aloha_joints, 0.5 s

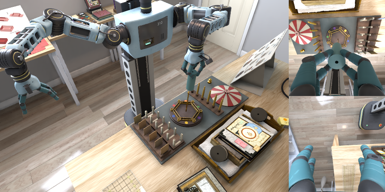R joints 39 129 -52 81 -60 89 53, 215 -672 325, 0 0 -100, 0 100 0, 112, tips 19 -66 131, 19 66 131, -19 66 131, -19 -66 131. L joints 101 10 -83 81 -80 101 -17, 454 -20 308, -1 1 -100, 0 -100 -1, 14, tips 19 14 130, 19 -16 130, -19 -14 130, -19 14 130. Torso joints 682. Base. Camera 932 -556 870, -62 34 -71, 54 84 -7
[1.769, 0.177, -1.442, 1.415, -1.393, 1.769, -0.302, 0.13, 0.019, 0.014, 0.130, 0.019, -0.016, 0.130, -0.019, -0.014, 0.130, -0.019, 0.014, 0.130, 0.680, 2.244, -0.912, 1.415, -1.055, 1.550, 0.916, 1.00, 0.019, -0.066, 0.131, 0.019, 0.066, 0.131, -0.019, 0.066, 0.131, -0.019, -0.066, 0.131, 0.682, 0.000, 0.000, 0.000]

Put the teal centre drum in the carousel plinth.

[1.762, 0.163, -1.448, 1.403, -1.408, 1.752, -0.305, 0.00, 0.018, 0.001, 0.125, 0.019, 0.004, 0.121, -0.019, 0.005, 0.121, -0.019, -0.005, 0.121, 0.679, 2.243, -0.913, 1.412, -1.054, 1.552, 0.915, 1.00, 0.019, -0.066, 0.131, 0.019, 0.066, 0.131, -0.019, 0.066, 0.131, -0.019, -0.066, 0.131, 0.682, 0.000, 0.000, 0.000]
